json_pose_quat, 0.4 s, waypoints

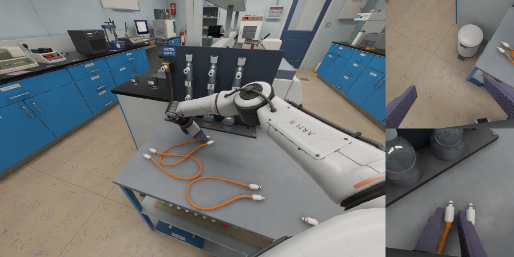R 602 -283 17, 4 -59 -81, -100 -7 0, 29. L 416 300 362, 42 0 -91, 0 -100 0, 128. Base. Head -22 39. Camera 149 -32 501, 72 -29 -64, -37 -93 0
{"right": {"position": [0.602, -0.283, 0.017], "rotation": [0.211, 0.694, -0.650, 0.228], "gripper": 0.029}, "left": {"position": [0.416, 0.300, 0.362], "rotation": [0.000, -0.977, 0.001, -0.215], "gripper": 0.128}, "base": [0.000, 0.000, 0.000], "head": [-0.381, 0.689]}

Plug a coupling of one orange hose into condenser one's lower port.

{"right": {"position": [0.602, -0.283, 0.015], "rotation": [0.209, 0.694, -0.650, 0.227], "gripper": 0.000}}
